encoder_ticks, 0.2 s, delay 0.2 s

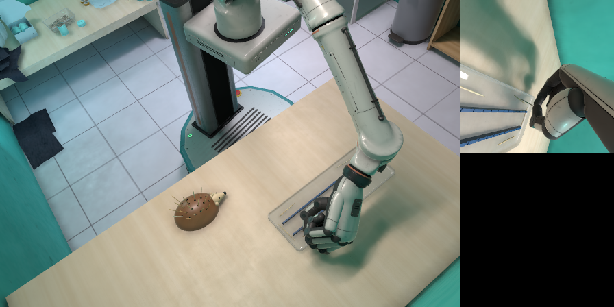R joints 19 56 74 -83 63 26, 641 -416 38, -58 -50 -65, 75 -64 -18, 0, tips 24 58 155, 27 73 157, 9 62 96, -14 58 86, -31 57 78. Torso joints 520. Base. Camera 821 -728 954, -44 34 -83, 73 68 -11
2267,2681,2884,1102,2766,2346,0,24,58,155,27,73,157,9,62,96,-14,58,86,-31,57,78,520,0,0,2048

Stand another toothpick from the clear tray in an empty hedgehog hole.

2266,2666,2884,1109,2776,2326,1,25,63,153,27,70,156,9,62,98,-15,58,87,-29,56,79,520,0,0,2048
